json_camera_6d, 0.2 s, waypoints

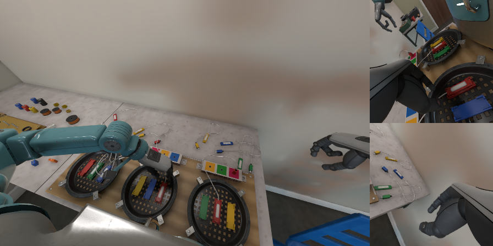R 414 112 375, 0 67 74, -16 -73 66, 14, tips 15 27 125, 15 67 125, 7 43 74. L -83 193 457, -1 71 70, -100 -5 5, 12, tips 16 -28 125, 15 -66 126, 7 -43 73. Base. Head 16 48. Camera 523, 0 -67 -74
{"right": {"position": [0.414, 0.112, 0.375], "rotation": [-0.987, 0.116, -0.109, -0.159, -0.732, 0.663], "gripper": 0.014, "thumb": [0.015, 0.027, 0.125], "index": [0.015, 0.067, 0.125], "middle": [0.007, 0.043, 0.074]}, "left": {"position": [-0.083, 0.193, 0.457], "rotation": [-0.072, 0.698, -0.712, -0.997, -0.055, 0.047], "gripper": 0.012, "thumb": [0.016, -0.028, 0.125], "index": [0.015, -0.066, 0.126], "middle": [0.007, -0.043, 0.073]}, "base": [0.000, 0.000, 0.000], "head": [0.278, 0.836]}

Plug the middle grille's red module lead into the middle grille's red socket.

{"right": {"position": [0.414, 0.112, 0.375], "rotation": [-0.987, 0.116, -0.109, -0.159, -0.732, 0.663], "gripper": 0.014, "thumb": [0.016, 0.027, 0.125], "index": [0.015, 0.067, 0.125], "middle": [0.007, 0.043, 0.074]}, "left": {"position": [-0.082, 0.160, 0.473], "rotation": [0.085, 0.745, -0.661, -0.996, 0.065, -0.056], "gripper": 0.011, "thumb": [0.015, -0.028, 0.125], "index": [0.015, -0.066, 0.125], "middle": [0.007, -0.043, 0.074]}, "base": [0.000, 0.000, 0.000], "head": [0.275, 0.837]}
